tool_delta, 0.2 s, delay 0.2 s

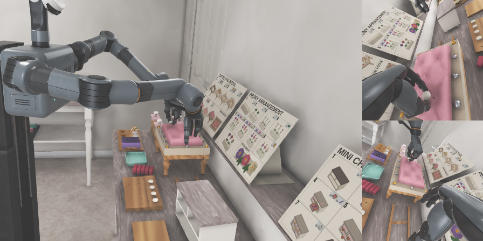R 75 482 1248, -1 100 0, 31 0 95, 76, tips 17 1 124, 28 93 125, 6 93 125, -13 40 66. L -2 548 1627, 3 99 13, -79 -6 61, 8, tips 17 -29 123, 25 -62 125, 6 -44 67, -13 -41 59. Base. Camera 759, 3 32 95, 100 -8 0

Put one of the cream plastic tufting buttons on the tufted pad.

R500500500500500500501t500500500i500500500r500500500 L502499513497500500492t501495499i499505499m500500500r500500500 B500500500
